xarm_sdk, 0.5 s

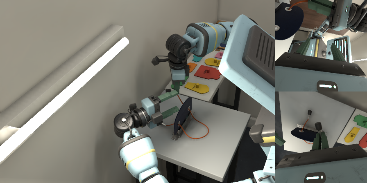R 561 -32 147, 5 0 -100, 51 -86 2, 5. L 513 86 195, -53 -85 5, 2 5 100, 70. Base. Camera 123 891 969, 44 -65 -63, -86 -50 -9
right.set_servo_cartesian([560.6, -31.9, 146.7, 178.6, -2.5, 30.8])
right.set_gripper_position(37)
left.set_servo_cartesian([512.7, 86.1, 194.5, 87.3, -0.6, -32.1])
left.set_gripper_position(538)
base.move(0.0, 0.0, 0.0)

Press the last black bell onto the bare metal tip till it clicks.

right.set_servo_cartesian([580.8, -32.2, 49.2, 179.7, -9.4, 2.6])
right.set_gripper_position(0)
left.set_servo_cartesian([513.0, 90.3, 198.4, 87.2, -0.6, -32.2])
base.move(0.0, -0.1, 0.0)
